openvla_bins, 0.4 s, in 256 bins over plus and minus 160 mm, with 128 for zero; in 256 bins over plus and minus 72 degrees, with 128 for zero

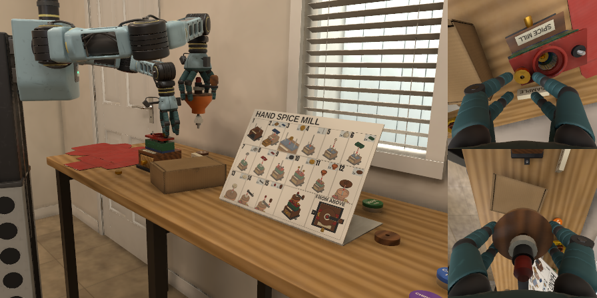R -83 -172 1282, -1 98 21, 74 -14 66, 76, tips 19 -45 131, 19 47 131, -19 47 131, -19 -45 131. L -200 -68 1495, 7 97 24, -32 -20 92, 29, tips 19 23 131, 19 -22 131, -19 -23 131, -19 23 131. Base. Camera 406, 1 -98 -21

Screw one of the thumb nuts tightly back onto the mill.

128 128 128 128 128 128 140 128 128 128 128 128 128 128 128 128 128 128 128 129 128 126 128 142 131 42 128 123 128 128 131 128 128 132 128 128 124 128 128 128 128
